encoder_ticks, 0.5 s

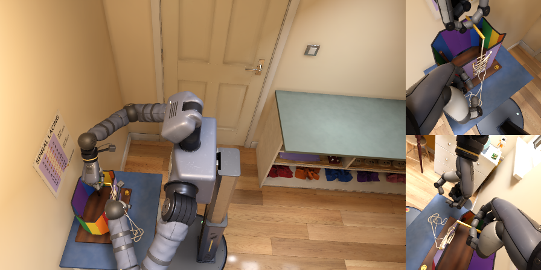R joints 62 21 -61 102 84 -83 -16, 428 25 391, -15 -8 -99, -1 100 -8, 0, tips 18 37 106, 19 51 108, 7 44 64, -10 42 57, -22 41 52. L joints 27 49 -45 138 56 -81 66, 326 89 324, -42 -36 -83, -90 24 35, 9, tips 17 -28 106, 18 -62 107, 6 -43 74, -10 -40 65, -21 -39 59. Torso joints 922. Base. Camera 46 649 1600, -4 -61 -79, -100 -3 7
2751,2292,1358,3207,3007,1101,1869,0,18,37,106,19,51,108,7,44,64,-10,42,57,-22,41,52,2354,2605,1532,3616,2683,1131,2793,9,17,-28,106,18,-62,107,6,-43,74,-10,-40,65,-21,-39,59,922,0,0,2048

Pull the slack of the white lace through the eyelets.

2751,2291,1358,3207,3007,1101,1869,0,18,40,105,19,46,105,7,44,65,-11,42,58,-22,41,52,2410,2513,1583,3610,2758,948,3157,7,17,-31,106,18,-62,108,6,-43,74,-10,-40,66,-21,-39,60,922,0,0,2048
